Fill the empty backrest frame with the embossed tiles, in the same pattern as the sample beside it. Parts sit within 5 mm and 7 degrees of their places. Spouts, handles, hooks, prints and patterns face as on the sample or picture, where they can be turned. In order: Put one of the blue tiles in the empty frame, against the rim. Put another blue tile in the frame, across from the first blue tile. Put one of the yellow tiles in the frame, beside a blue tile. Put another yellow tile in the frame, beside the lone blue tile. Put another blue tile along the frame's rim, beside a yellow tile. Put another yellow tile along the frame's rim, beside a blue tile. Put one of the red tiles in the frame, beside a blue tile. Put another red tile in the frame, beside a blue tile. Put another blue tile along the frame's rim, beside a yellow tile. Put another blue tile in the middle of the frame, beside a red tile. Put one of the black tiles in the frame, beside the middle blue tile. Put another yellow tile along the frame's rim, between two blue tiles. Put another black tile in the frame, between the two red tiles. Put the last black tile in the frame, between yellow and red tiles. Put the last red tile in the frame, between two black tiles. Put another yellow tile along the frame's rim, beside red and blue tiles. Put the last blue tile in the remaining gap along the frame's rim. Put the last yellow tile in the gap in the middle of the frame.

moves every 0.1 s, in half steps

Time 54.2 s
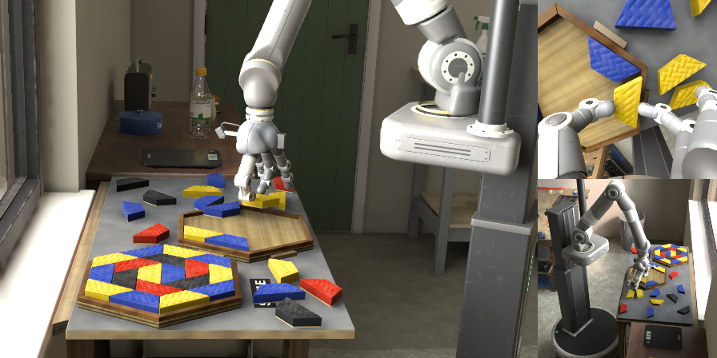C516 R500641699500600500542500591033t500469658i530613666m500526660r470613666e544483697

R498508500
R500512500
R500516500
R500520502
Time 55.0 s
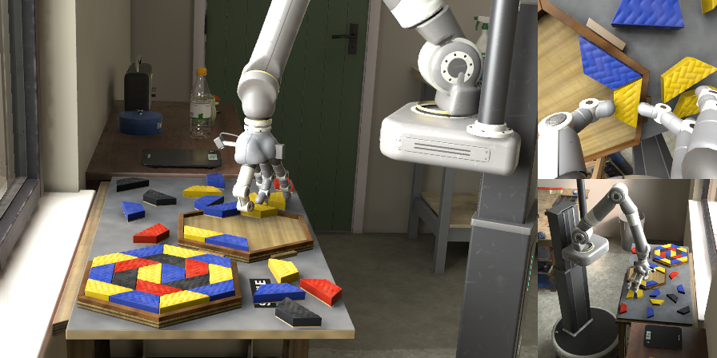C516 R500647699500600500542500591033t500469658i530613666m500526660r470613666e539487697

Rt500496500m500504500
Ri500504497m500505500r500504497
Ri500508495r500508495
Ri500508495r500508495
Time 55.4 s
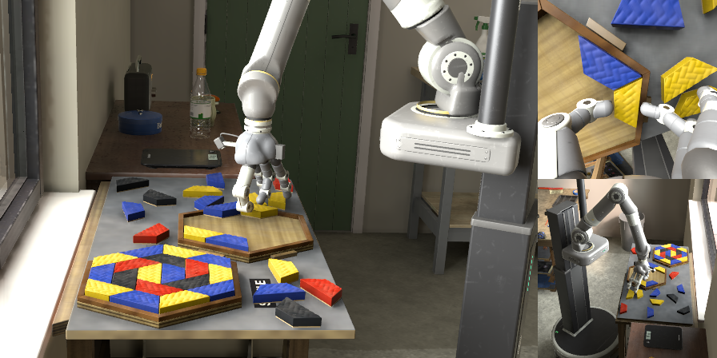C516 R500647699500600500542500591042t500466658i530617663m500531660r470617663e539487697

R500492500i500506495r500506495
R498482500i500503497r500503497
R484472499500506500500i500503497r500503497
R467468499500512500500
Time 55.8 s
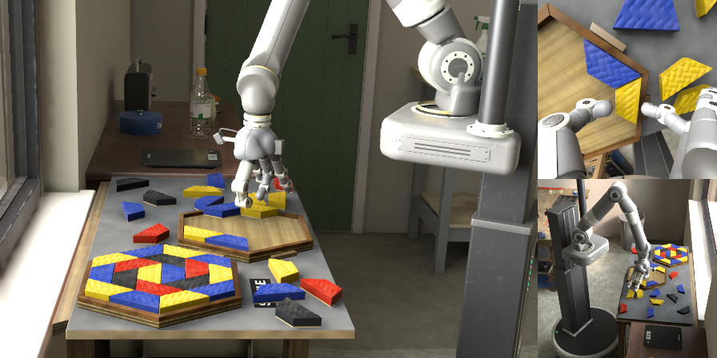C516 R498643699500600500544500590043t500465658i530620661m500532660r470620661e541485697

R443472500500520500500
R422478499500526500500t500501500i500505496r500505496
R409488496500532500500
R404498497500534500500i500503497r500503497
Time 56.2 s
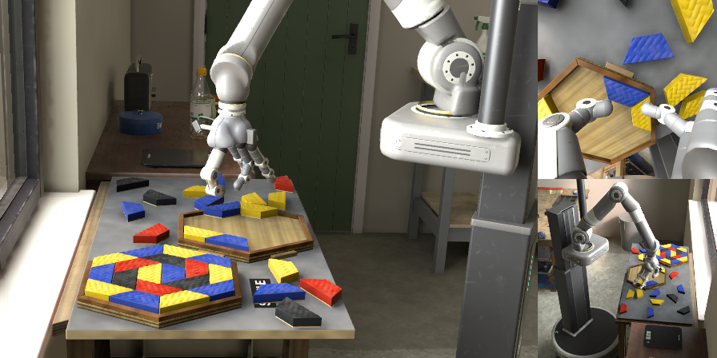C516 R485638699500600500557500582043t500466658i530623659m500532660r470623659e538488694

R402502497500534500500e457542489
R402500499500536502500e457544491
R402500499500536502500e458546487
R404500497500534502500
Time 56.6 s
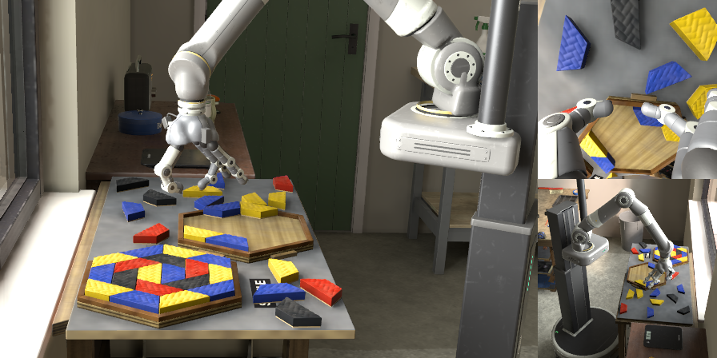C516 R461638699501600500580499560042t500466658i530625657m500532660r470625657e528498691

R402504497500534502500
R404506499500534502500
R413510497500530502500
R427512498502526502500
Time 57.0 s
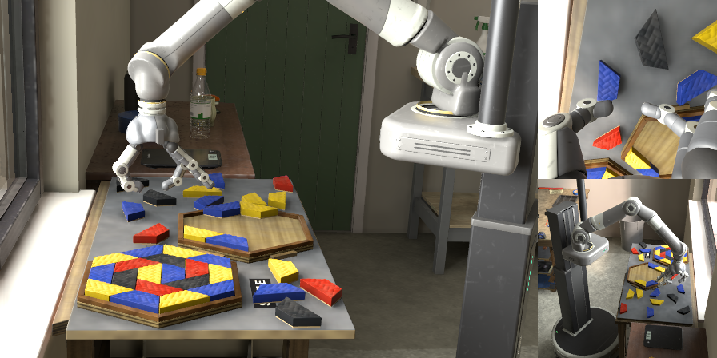C516 R440640698501600500592499538042t500466658i530625657m500532660r470625657e518512688

R449510499502518502500
R469506499500510502500
R485502501
hold
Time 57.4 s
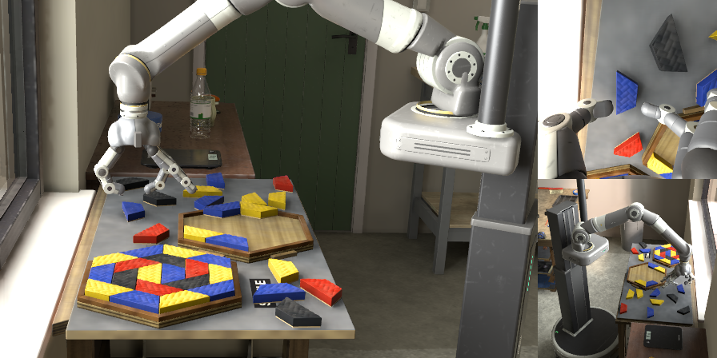C516 R432642698501600500596499529042t500466658i530625657m500532660r470625657e514520687

hold
hold
R500516500
R500532500
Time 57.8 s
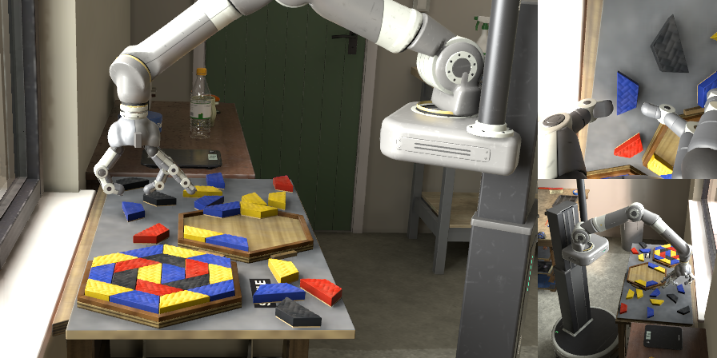C516 R432643698500600500596500529042t500466658i530625657m500532660r470625657e514520687

R500536500
R500532500t500505500m500496500
R502522498t500506500m500495500
R502510498m500495500
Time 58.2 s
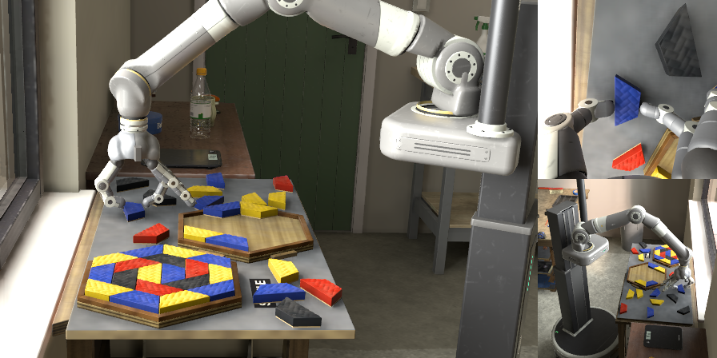C516 R432650698500600500596500529036t500469658i530625657m500529660r470625657e512524687

R500504500t500504500m500495500
Rt500498500m500499500
Rt500499499i500497503m500497498r500497503
Ri500494505r500494505
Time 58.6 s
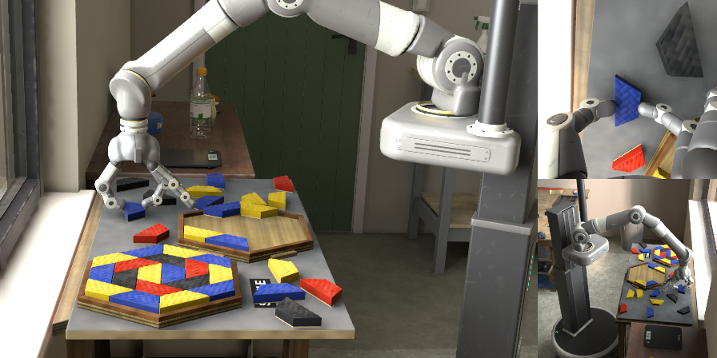C516 R432650698500600500596500529033t500470658i530624657m500527660r470624657e512524687

R502498500t500501499i500493506m500497499r500493506
R502492500
R500482500i500495504r500495504
R504470499
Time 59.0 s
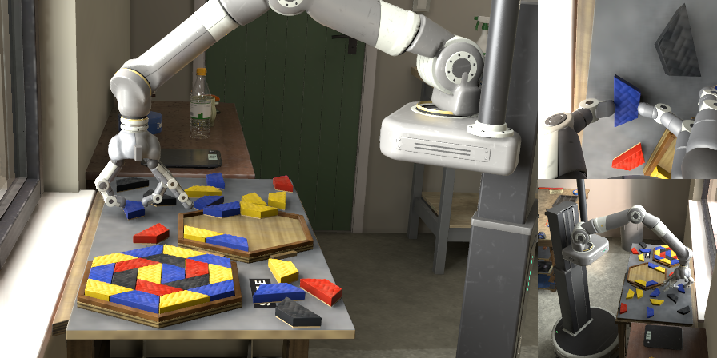C516 R432649698500600500596500529033t500470658i530618663m500526660r470618663e513523687

R515462499500496500500
R535458498500490500500
R556460496500484500500
R577468494500478500500e544426506
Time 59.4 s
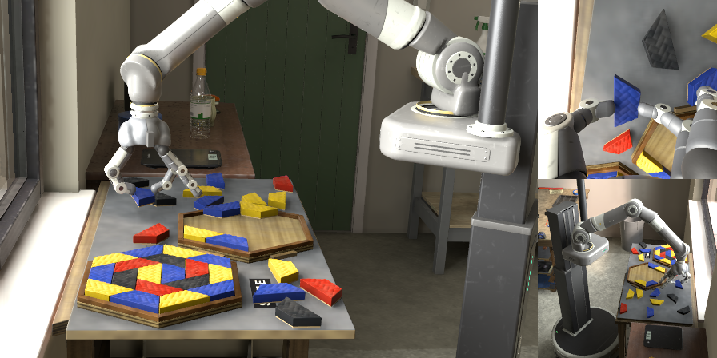C516 R437641698500600500594500535033t500470658i530615665m500526660r470615665e518512686

R592478494500474498500e547428508
R595488494500474498500e547436508
R598496493500472498500
R600500493500472498500
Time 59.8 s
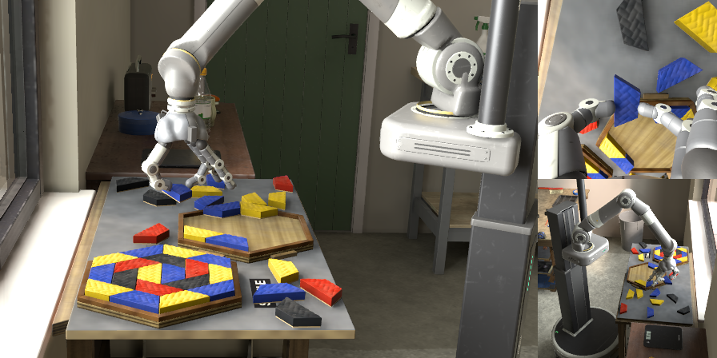C516 R460637696499600500584501555033t500470658i530615665m500526660r470615665e529497688

R598500493500472498500
R598500493500472498500
R598500493500472498500
R598500493500474498500
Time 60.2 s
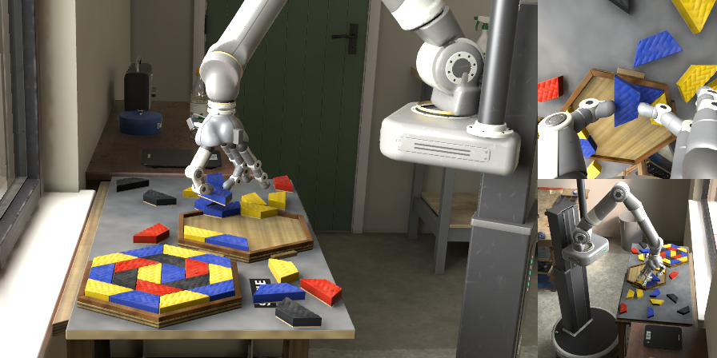C516 R482637694499600500569500572033t500470658i530615665m500526660r470615665e539487690

R598500493500474498500
R598502493500472498500
R598506493500472498500
R590510493498476498500
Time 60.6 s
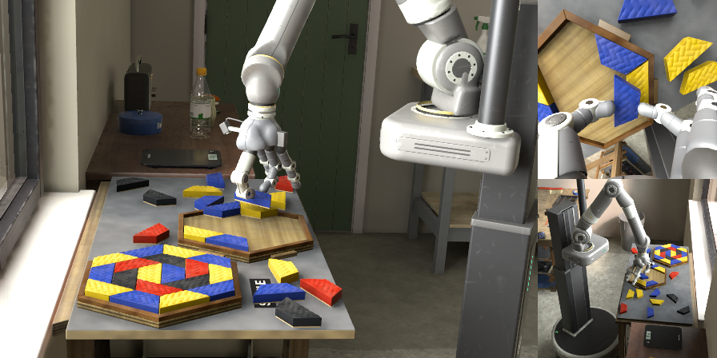C516 R504638692499600500553500585033t500470658i530615665m500526660r470615665e548480691

R575510494498478498500
R550510497500484498500
R531508499500492498500
R515504499
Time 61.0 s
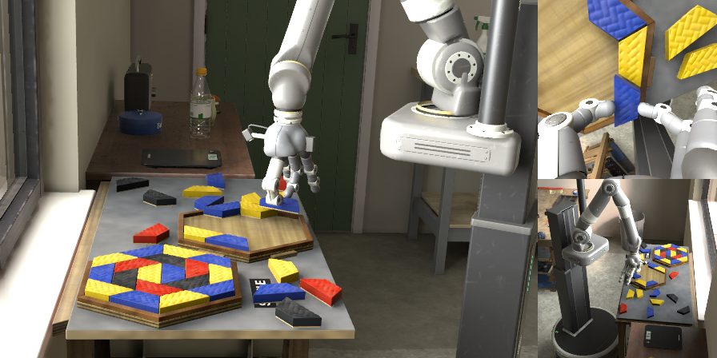C516 R515640691500600500542500591033t500470658i530615665m500526660r470615665e551478692

hold
R500500500500500500500
hold
hold
R498506500
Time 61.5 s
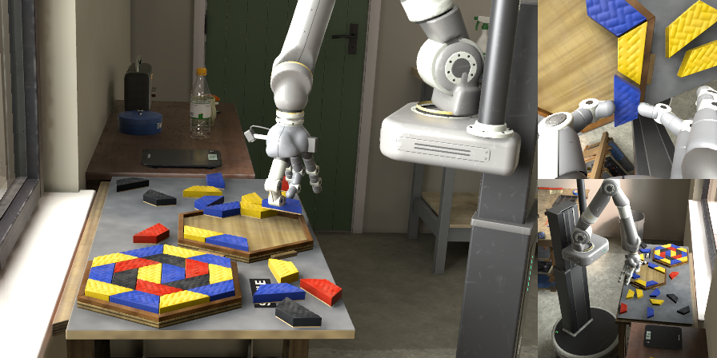C516 R517640691500600500542500591033t500470658i530615665m500526660r470615665e551478692

R500514500
R500518500
R500518500
R502518502
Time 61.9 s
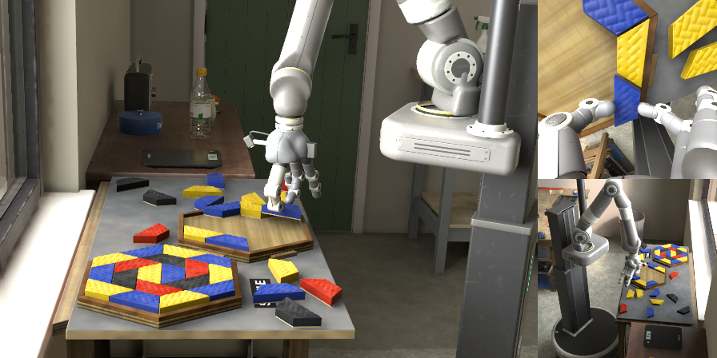C516 R516643691500600500542500591033t500470658i530615665m500526660r470615665e548481692

R503520505m500498500
R501516504t500501500m500499500
R501508504t500499500m500501500
R502502502t500497500m500502500
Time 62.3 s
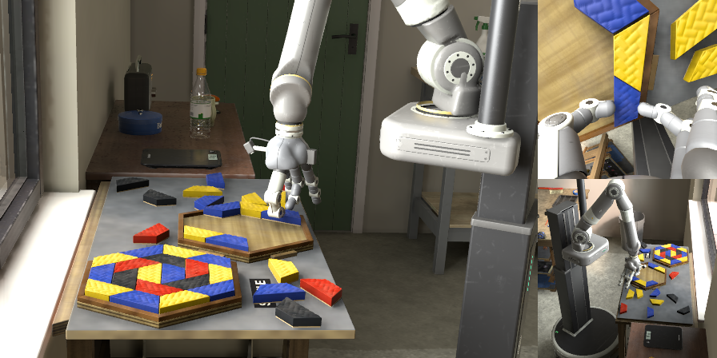C516 R517647692500600500542500591033t500470658i530615665m500526660r470615665e544483692

Rt500496500m500504500
Ri500504497m500505500r500504497
Ri500507495r500507495
Ri500507494r500507494
